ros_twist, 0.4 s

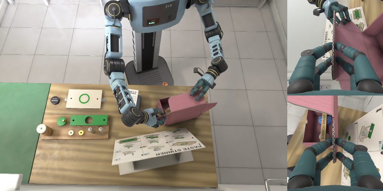R 613 -147 176, 1 67 -74, 100 -1 0, 0, tips 19 -7 131, 19 7 131, -19 8 131, -19 -6 131. L 568 42 237, 54 -83 -14, -25 0 -97, 0, tips 19 5 130, 19 -10 131, -19 -7 130, -19 8 130. Base. Camera 843 -312 1136, -36 11 -93, 29 96 0

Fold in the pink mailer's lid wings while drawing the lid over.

right_twist: {linear: {x: 0.000, y: 0.000, z: 0.000}, angular: {x: 0.00, y: 0.00, z: 0.00}}
right_gripper: {position: 0.000}
right_thumb: {thumb_x: 0.000, thumb_y: 0.000, thumb_z: 0.000}
right_index: {index_x: 0.000, index_y: 0.000, index_z: 0.000}
right_middle: {middle_x: 0.000, middle_y: 0.000, middle_z: 0.000}
right_ring: {ring_x: 0.000, ring_y: 0.000, ring_z: 0.000}
left_twist: {linear: {x: 0.001, y: 0.000, z: -0.032}, angular: {x: 0.00, y: -0.70, z: 0.00}}
left_gripper: {position: 0.000}
left_thumb: {thumb_x: 0.000, thumb_y: 0.000, thumb_z: 0.000}
left_index: {index_x: 0.000, index_y: 0.000, index_z: 0.000}
left_middle: {middle_x: 0.000, middle_y: 0.000, middle_z: 0.000}
left_ring: {ring_x: 0.000, ring_y: 0.000, ring_z: 0.000}
cmd_vel: {linear: {x: 0.000, y: 0.000}, angular: {z: 0.000}}
